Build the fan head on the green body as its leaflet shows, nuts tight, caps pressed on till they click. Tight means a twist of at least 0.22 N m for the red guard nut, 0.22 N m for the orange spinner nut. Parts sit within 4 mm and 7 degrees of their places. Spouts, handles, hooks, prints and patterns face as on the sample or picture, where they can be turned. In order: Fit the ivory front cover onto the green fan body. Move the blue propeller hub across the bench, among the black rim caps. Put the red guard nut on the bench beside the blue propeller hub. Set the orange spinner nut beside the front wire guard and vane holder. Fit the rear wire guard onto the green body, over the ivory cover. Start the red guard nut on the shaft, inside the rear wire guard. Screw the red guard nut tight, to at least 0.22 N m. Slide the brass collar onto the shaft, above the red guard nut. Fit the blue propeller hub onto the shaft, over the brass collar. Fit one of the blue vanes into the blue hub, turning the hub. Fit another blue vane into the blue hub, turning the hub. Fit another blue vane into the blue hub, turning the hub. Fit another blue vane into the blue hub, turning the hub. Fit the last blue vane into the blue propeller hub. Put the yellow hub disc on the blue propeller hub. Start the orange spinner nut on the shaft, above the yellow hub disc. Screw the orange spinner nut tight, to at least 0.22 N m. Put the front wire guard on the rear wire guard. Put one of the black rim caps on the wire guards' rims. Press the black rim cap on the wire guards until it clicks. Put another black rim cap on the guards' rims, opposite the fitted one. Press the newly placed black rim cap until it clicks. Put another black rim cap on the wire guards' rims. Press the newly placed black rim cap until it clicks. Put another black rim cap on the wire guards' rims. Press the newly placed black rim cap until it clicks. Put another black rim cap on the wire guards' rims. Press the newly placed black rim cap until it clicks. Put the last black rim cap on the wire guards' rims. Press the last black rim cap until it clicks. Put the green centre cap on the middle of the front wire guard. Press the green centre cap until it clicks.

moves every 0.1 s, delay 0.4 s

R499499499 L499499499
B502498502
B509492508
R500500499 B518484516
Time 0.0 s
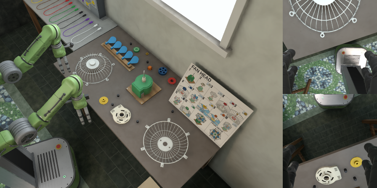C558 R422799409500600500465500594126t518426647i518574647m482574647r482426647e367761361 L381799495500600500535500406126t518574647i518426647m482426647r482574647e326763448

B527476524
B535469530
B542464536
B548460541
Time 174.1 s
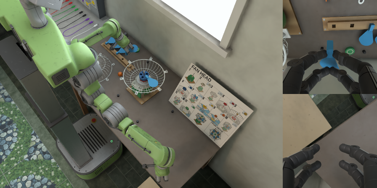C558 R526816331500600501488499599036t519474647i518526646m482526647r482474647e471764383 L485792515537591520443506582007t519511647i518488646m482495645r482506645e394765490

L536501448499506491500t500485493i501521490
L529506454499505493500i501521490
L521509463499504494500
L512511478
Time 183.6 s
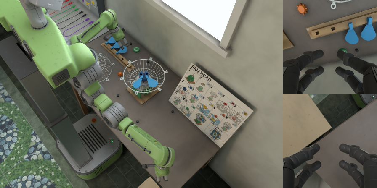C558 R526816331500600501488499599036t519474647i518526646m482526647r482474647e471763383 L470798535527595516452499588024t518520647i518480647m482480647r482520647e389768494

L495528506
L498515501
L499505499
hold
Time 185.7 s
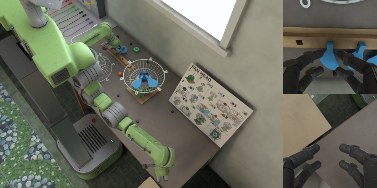C558 R526816331500600501488499599036t519474647i518526646m482526647r482474647e471763383 L463828548527593524434500575024t518520647i518480647m482480647r482520647e382779491

hold
Lt500496500i500503500m500503500r500497500
Lt500496500i500505500m500505500r500495500
Lt500496500m500505500r500495500
Lt500495500i500505500m500505500r500495500
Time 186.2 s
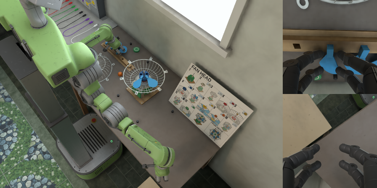C558 R526816331500600501488499599036t519474647i518526646m482526647r482474647e471763383 L463830548527593524434500575024t518520646i518481646m482480647r482520647e382779491

Li500505500m500505500r500495500
Lt500495500i500505500m500505500r500495500
Lt500495500i500505500m500505500r500495500
Lt501500500i500501500m500505500r500495500
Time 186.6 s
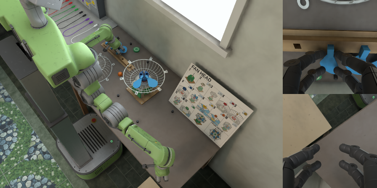C558 R526816331500600501488499599036t519474647i518526646m482526647r482474647e471763383 L463830548527593524434500575015t518515646i518484647m482485647r482514647e382779491

Lt500501500m500505500r500494500
Lt500496498i500505498m500503498r500496498
Lt500490496i500512495m500510495r500490495
Lt500485494i500519492m500516491r500484491
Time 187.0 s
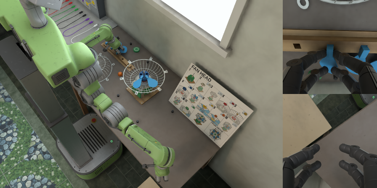C558 R526816331500600501488499599036t519474647i518526646m482526647r482474647e471763383 L463829548527593524434500575010t518512647i518486647m482491647r482509647e382779491

Lt500485494i500521491m500518491r500483491
hold
hold
L499496500
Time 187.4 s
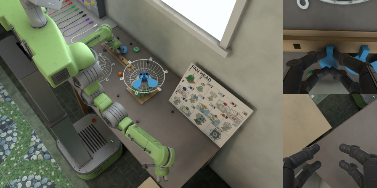C558 R526816331500600501488499599036t519474647i518526646m482526647r482474647e471763383 L463830548527593524434500575007t518510646i518488646m482494646r482505646e382779491

L499490500
L499482500499500500500t500488495i500518492m500514493r500486493
L499476499t500492496i500512495m500508496r500492496
L503464495500501500500t500494497i500510496m500506497r500494497
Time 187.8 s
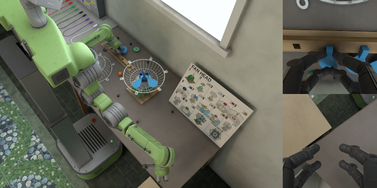C558 R526816331500600501488499599036t519474647i518526646m482526647r482474647e471763383 L463829548527593524434500575007t518510647i518488647m482495645r482505646e382779491

L507455488500502499500
L515449477500503497500t500492497i500511496m500507497r500493497
L521450467499504496500t500490496i500513495m500509496r500490496
L528454459499506495500t500489496i500515494m500511495r500489495
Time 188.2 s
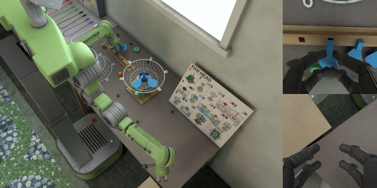C558 R526816331500600501488499599036t519474647i518526646m482526647r482474647e471763383 L463820547527593523434500575007t518511647i518488647m482494645r482506646e383776492

L531461455498507495500t500488495i500517493m500513494r500487494
L534468453498507493500t500487494i500519491m500515492r500485492
L536473451499507492500t500486493i500521490m500517491r500483491
L537478450499508492500
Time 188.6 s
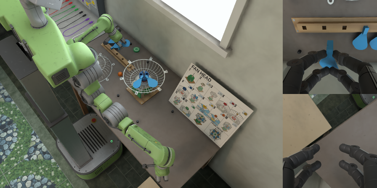C558 R526816331500600501488499599036t519474647i518526646m482526647r482474647e471763383 L472799535533592522439503579007t518511647i518488647m482494645r482505646e386770492

L538482449499508491500
L538487448499507491500
L538491446499507491500
L537496445499507491500
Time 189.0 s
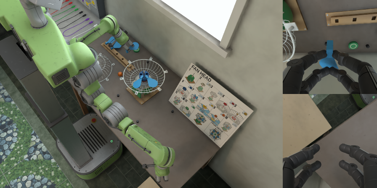C558 R526816331500600500488499599036t519474647i518526646m482526647r482474647e471763383 L487788514544588517448510585007t518510647i518488647m482494645r482505645e392766490

L534499446500507492500
L528502453500505493500
L521505463500504495500
L512508477
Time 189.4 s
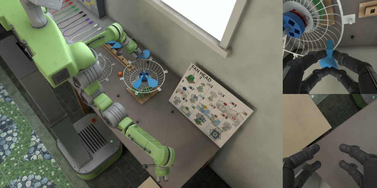C558 R526816331500600500488500599036t519474647i518526646m482526647r482474647e471763384 L503784492555583511458516589007t518510646i518488647m482494645r482505645e400766487

L504509490500501498500
L500506498t500488495i500518492m500514493r500486493
Lt500492497i500512495m500508496r500492496
Lt500494497i500510496m500506497r500494497
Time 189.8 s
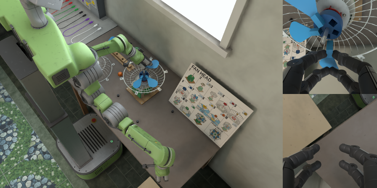C558 R526816331500600501488499599036t519474647i518526646m482526647r482474647e471763384 L513786476560579508464518591007t518510646i518488647m482494645r482505645e405767482

hold
L499500500t500493497
L499502500500499500500
L498504501
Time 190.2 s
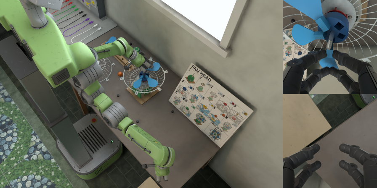C558 R526816331500600501488499599036t519474647i518526646m482526647r482474647e471763384 L513787475561579508464518591007t518511647i518487647m482494645r482506646e405768482

L497504501501499501500
L497502501
L497501501
L496501501
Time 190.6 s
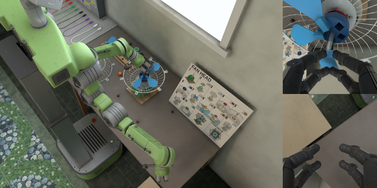C558 R526816331500600501488499599036t519474647i518526646m482526647r482474647e471763384 L514788475561579509463518591008t518511647i518488647m482494645r482506645e404768482

L498501498505500502500
L500500495510500505500
L502500494511500508500
L504501496508500511500
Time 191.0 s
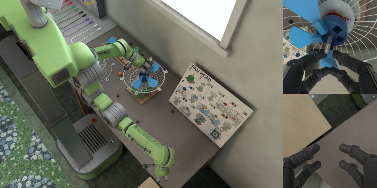C558 R526816331500600501488499599036t519474647i518526646m482526647r482474647e471763384 L513789476560579510463517591008t518511647i518488647m482494645r482506645e404768482

L504502498505500512500
L503502500501500511500
L502503502498499509500
L502503503497499507500
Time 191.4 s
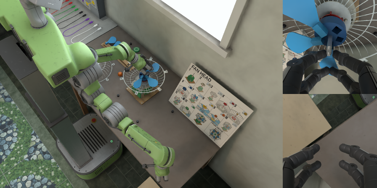C558 R526816331500600501488499599036t519474647i518526646m482526647r482474647e471763384 L514790474552583520462501592008t518511647i518488647m482494645r482506645e410764479

L501504502497500506500
L501505501497500505500
L500505501
L500504501499500501500
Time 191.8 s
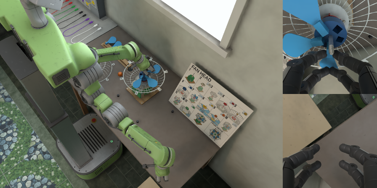C558 R526816331500600500488499599036t519474647i518526646m482526647r482474647e471763384 L515792475540589520461496592008t518511647i518488647m482494645r482506645e418759478

hold
L498500500
L498499500500500500500
hold
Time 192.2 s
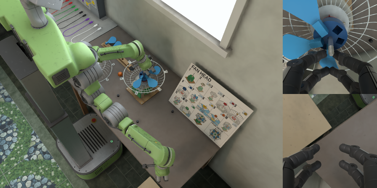C558 R526816331500600501488499599036t519474647i518526646m482526647r482474647e471763384 L516794475535592518461497592008t518511647i518488647m482494645r482506645e420758478

hold
L499500498500505500500
L500499496500512500500
L500499494500521500500
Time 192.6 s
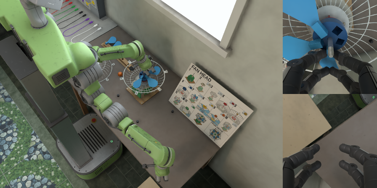C558 R526816331500600501488499599036t519474647i518526646m482526647r482474647e471763384 L516794475535592518461497592008t518511647i518488647m482494645r482506645e421758478

L500499491500528500500
L499500490500532500500t500492497i501511496m500508497r500493497
L498500490500533500500t500491496i501513495m500510496r500491496
L497500490500533499500t500489496i501515494m500511495r500489495
